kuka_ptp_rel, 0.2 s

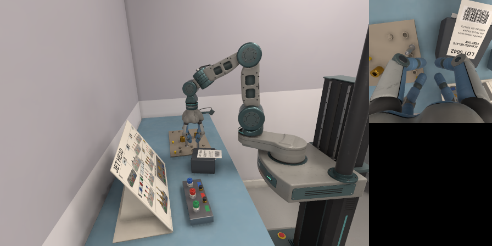R joints 37 -18 -3 128 -1 55 -61, 454 -189 122, 0 1 -100, 74 67 0, 32, tips 0 -25 157, 26 0 158, 0 26 158, -26 0 157. Torso joints 594. Base. Camera 521 764 568, -2 -94 -35, -100 5 -6

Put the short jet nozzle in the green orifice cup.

PTP_REL {A1 4.65, A2 1.96, A3 3.27, A4 -3.66, A5 0.16, A6 0.49, A7 -5.43}
